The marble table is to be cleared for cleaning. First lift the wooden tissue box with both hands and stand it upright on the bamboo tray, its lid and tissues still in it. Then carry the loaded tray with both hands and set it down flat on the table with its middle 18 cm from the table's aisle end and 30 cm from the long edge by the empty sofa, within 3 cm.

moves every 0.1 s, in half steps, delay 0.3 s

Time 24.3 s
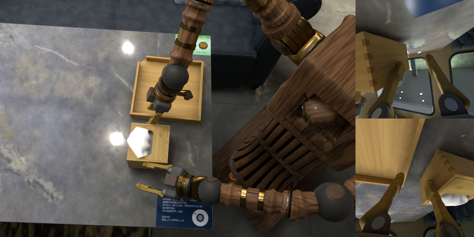C567 R491740356469594485500485401049e538640419 L486739307413541527475510404049e609694286

hold
hold
hold
hold
hold
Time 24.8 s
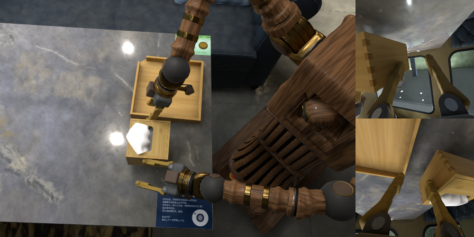C567 R491733356469594485500485401049e540638423 L486731307413541527475510404049e609686285

hold
Re483512472 L508494519e490526519
Le485522523
L508494519
L508494519e487518525
L508496517e487518525
Le485512531
L508496515
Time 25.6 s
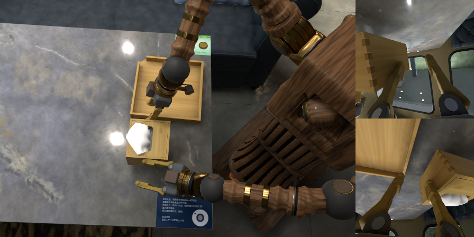C567 R491732356469594485500485401049e540638423 L486731307413541527475510404049e609685286

L508498515502502498500
Le487514531
L508500515
L510498515e484510533
Le484508534
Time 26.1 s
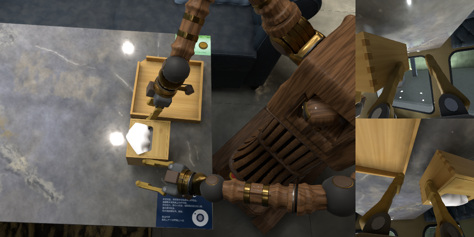C567 R491732356469594485500485401049e540638423 L487731307413541527475510404049e608683288

L513500513
Re478520481 Le484508534
Re466542500
Re454564519
Re446582530
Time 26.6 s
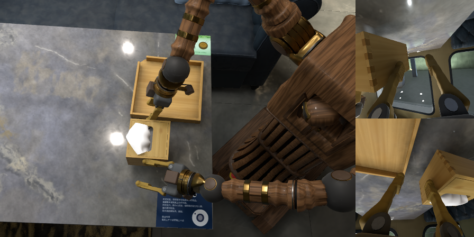C567 R491732356469594485500485401049e540638423 L486731307413541527475510404049e608680290

Re446590530
Re449594525
Re454590515
Re459586508
Re464580502
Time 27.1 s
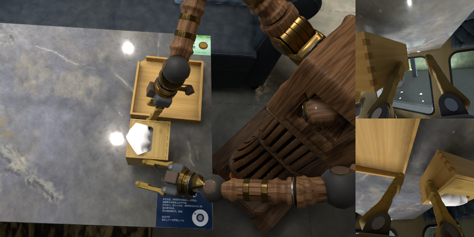C567 R491732356469594485501485401049e535648431 L486731307413542527475510404049e607679292

Re466576494
Re471568489
Re473562485
R502494496e476556481
Re478552480
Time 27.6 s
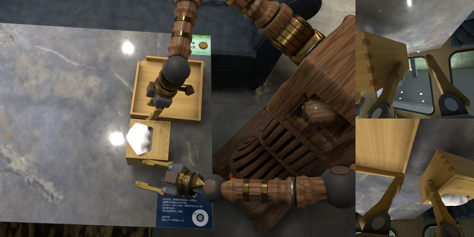C567 R491732356469594485500485401049e529665439 L486731307413542527475510404049e607679292

Re480548478
Re481548474
Re483546476
R504494500e484542476 L514500520
R507494509 L517498528
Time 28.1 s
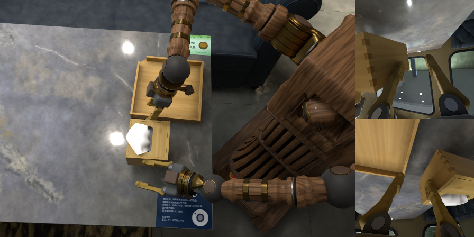C567 R491732356469594485500484401049e526678441 L486731307413542527475510404049e607679292

R516490524 L524496543
R525486547 L533494566
R537482570 L542494591502502500500
R546480592498500500500 L550492614
R553482606 L556492629502504500500
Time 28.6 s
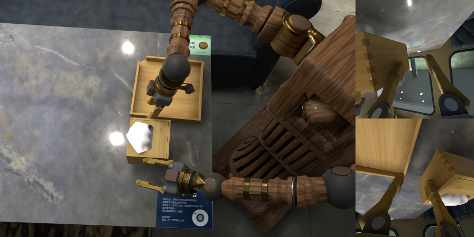C567 R491732358469594485500485401049e526685442 L487731309413542527475510404049e608678291

R556484613 L557490637
R558488617 L557490639e494538503
R557492619498502500500 L557492641
R557498619 L557496641502506502500
R557504619e589536570 L559502641
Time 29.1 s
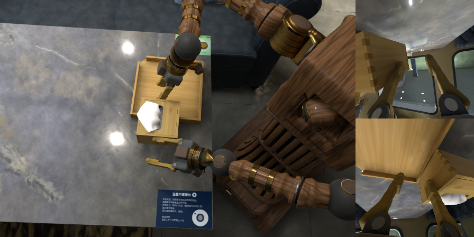C567 R499730375469594485500484401049e535689458 L494729326413542527475510404049e610681285

R556508615e592532560 L557506637
R551510606500500500500 L552510628
R544510591 L546510612e484536536
R535508568 L537508588e485536531
R525504545 L527504565e492532521
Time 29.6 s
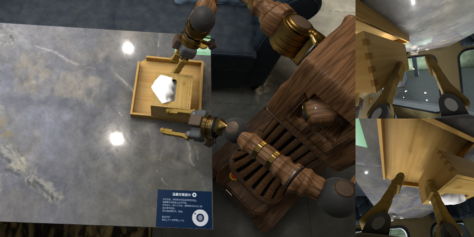C567 R510730399468594485499484401049e556699477 L504729350413541527474509404049e608687288

L520500542e497524510
hold
hold
L508496517502504500500
L506496517
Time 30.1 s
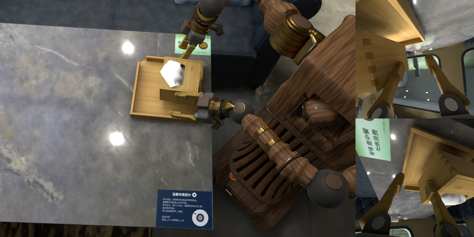C567 R516732412468594486498484401049e573705484 L509731364413541528474509404049e605692293

hold
R502500496 L506500517
R502510496 L506508517
R502522496 L508522517502504500500
R502538496 L508538517
R502546496 L508546517
